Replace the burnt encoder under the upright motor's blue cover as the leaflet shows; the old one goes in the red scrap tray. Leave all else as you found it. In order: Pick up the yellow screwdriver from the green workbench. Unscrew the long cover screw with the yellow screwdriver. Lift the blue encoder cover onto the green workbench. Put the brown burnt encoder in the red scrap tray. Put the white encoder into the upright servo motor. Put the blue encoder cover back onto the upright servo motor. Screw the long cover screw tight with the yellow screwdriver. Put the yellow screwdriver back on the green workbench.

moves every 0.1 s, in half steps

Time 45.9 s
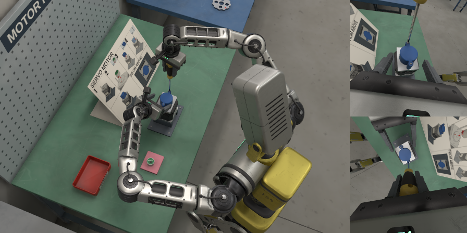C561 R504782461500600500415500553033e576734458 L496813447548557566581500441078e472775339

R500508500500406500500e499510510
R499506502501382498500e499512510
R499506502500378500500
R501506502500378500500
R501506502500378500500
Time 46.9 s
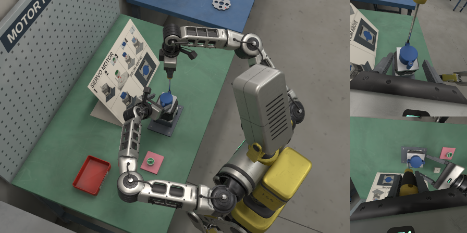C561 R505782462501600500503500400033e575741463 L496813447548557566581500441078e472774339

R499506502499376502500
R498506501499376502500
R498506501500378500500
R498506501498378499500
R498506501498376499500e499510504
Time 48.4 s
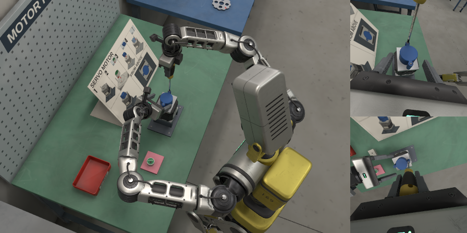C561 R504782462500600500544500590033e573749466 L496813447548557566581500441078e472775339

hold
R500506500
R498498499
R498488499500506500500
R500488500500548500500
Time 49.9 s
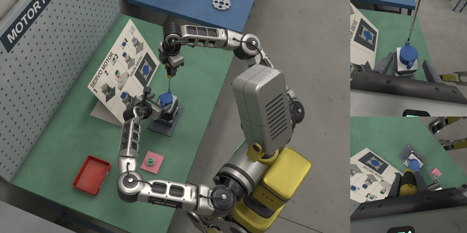C561 R504780462500600500544500410033e574743464 L496813447548557566581500441078e472774339

R501498498500620500500
R501500498500620500500
R500500500500620500500
R498500499500620500500
R499498498500622500500e504482487
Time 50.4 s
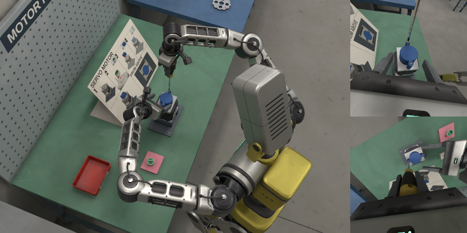C561 R504780461500600500439500421033e575740462 L496813447548557566581500441078e472774339

R498500499500622500500
R500498500500620500500
R498500499500620500500
R498500499500620500500
R498500499500620500500
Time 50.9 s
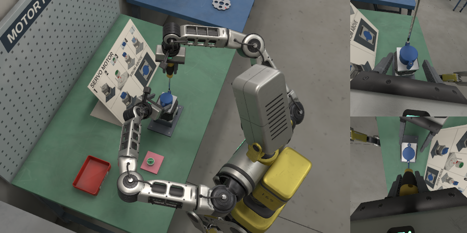C561 R504780461500600500402500519033e575736459 L496813447548557566581500441078e472775339

R500500500500612500500
R500508500500572500500
R500516500500520500500
R502514501500456500500e500504506
R500508500500406500500e500508508
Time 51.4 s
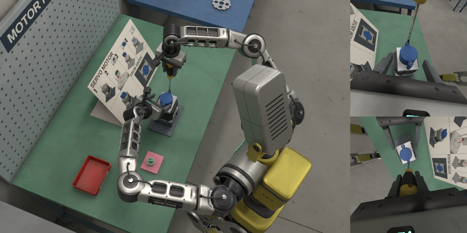C561 R504782461500600500408500538033e576735458 L496813447548557566581500441078e472775339

R500506500500382500500
R500506500500378500500
R502506501500376500500
R501506502500376500500
R499506502500378500500
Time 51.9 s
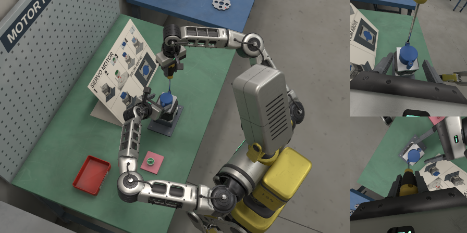C561 R504782461500600500425500434033e575738462 L496813447548557566581500441078e472775339

R499506502500378500500
R499506504500378500500
R499506504498378501500e501512511
R499506504498378501500
R499506502499376502500
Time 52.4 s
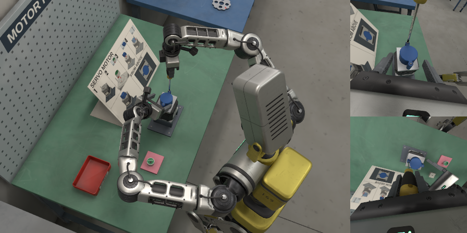C561 R505782462500600500525500403033e575742464 L496813447548557566581500441078e472774339

R499506502500376500500
R498506501500376500500
R498506501500378500500
R498506501498378499500
R498506501498378499500
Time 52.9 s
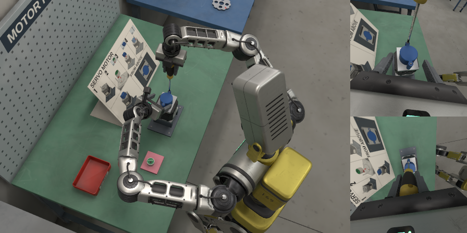C561 R504782462500600500598500479033e574746466 L496813447548557566581500441078e472774339

R498506501498378499500e497510503
R498506499500376500500
R498506499500376500500
R498506499498378499500
R498506499498386499500
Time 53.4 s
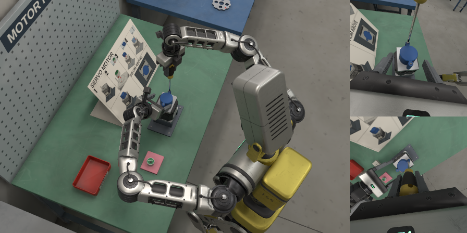C561 R504782462500600500563500578033e573748466 L496813447548557566581500441078e472774339

R498506499498426499500
R498506499500470500500
hold
hold
R500490500 L503506505
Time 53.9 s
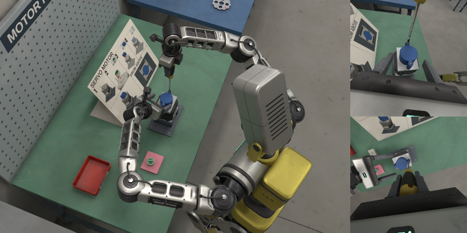C561 R504782462500600500544500590033e573749466 L496813447548557566581500441078e472774339

R502474501 L507512510
R509454505502500507500 L513520518
R522448510508500515500 L515524521500498500500
R540452522515500527500 L517526521
R554460530519500535500e607478554 L515522521
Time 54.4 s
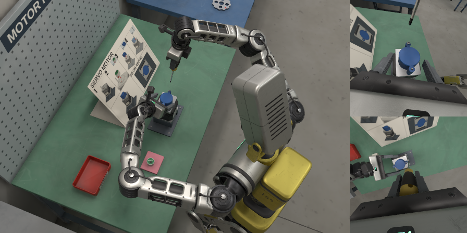C561 R510771465485599508544499590033e581744470 L500819452548557566581500441078e473777344

R556466529521500537500e609488550 L513518518
R550470523518500532500 L511514513
R535478516512500522500 L507512510
R522486510508500515500 L504508507498500499460
R509494505 L503504505498500499460
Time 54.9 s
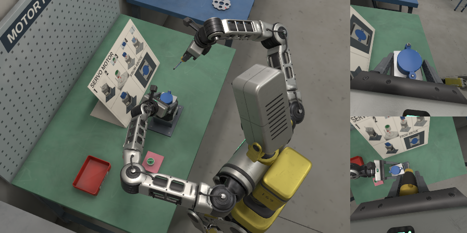C561 R520765470463591521544497590033e602744479 L502822456548558566581499442060e474778348

R504496501 L501502502500500500460
L500500500502500501490
R500500500 L500500500500500500490
L500502500500500500490
hold
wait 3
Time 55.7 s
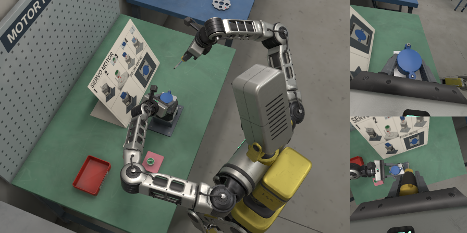C561 R520765470464591521544497590033e603744479 L502822456548558566581500442056e474778348

L500484500
L500464500
L500442500
L500432500
L502432494
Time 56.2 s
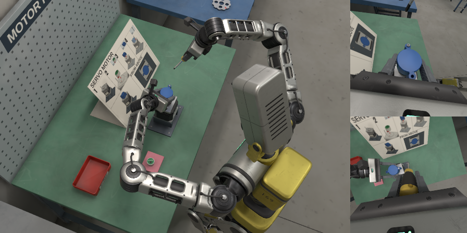C561 R520765470464591521544497590033e603744479 L502810455548558566581500442056e474773347

L506448485e501462484
L514486466
L519528449
L526564432
L531582421
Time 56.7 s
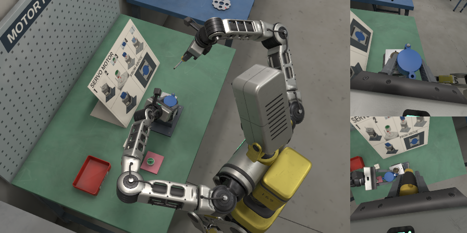C561 R520765470464591521544497590033e603744479 L507814443548557567581500442056e472770337

L535588414
L534596410
L533588414498502499500
L534590416
L533590420
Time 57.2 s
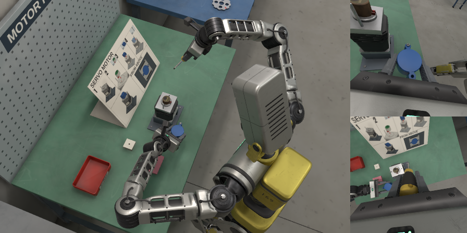C561 R520765470464591521544497590033e603744479 L516838420548558566581500441056e472779320

L529590427
L518586453e508542479
L508580479e505544497
L501558496e504538507
L500536500e503526503
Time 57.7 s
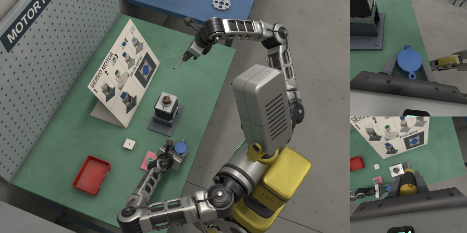C561 R520765470464591521544497590033e603744479 L519858412549558566581499441056e474791315

L498516499e501510502
hold
hold
hold
L500504500500500500518
hold
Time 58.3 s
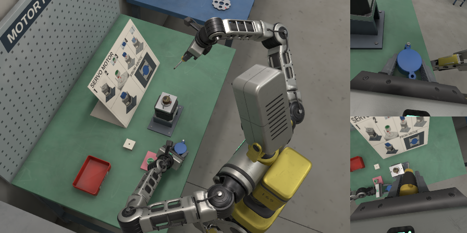C561 R520765470464591521544497590033e603744479 L519859412548558566581499441064e474792315

hold
L500500500
L499496498
L493482494
L489462488
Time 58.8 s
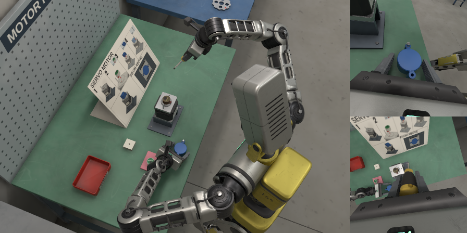C561 R520765470464591521544497590033e603744479 L518857411548558566581499441074e474791314

L481440486499502502500
L473422492498504508500
L465418519495510517500
L459422549495516526500
L456424567496518528500
